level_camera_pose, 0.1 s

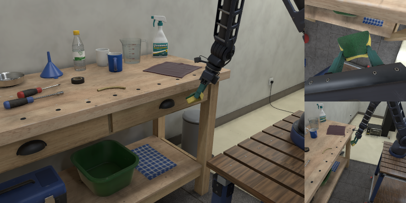R 215 421 1119, -39 92 5, 41 12 91, 58. Camera 1021, 0 38 93, 100 0 0
R554605530461592505541512591058

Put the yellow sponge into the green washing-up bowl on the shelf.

R543624519468595497528513595055
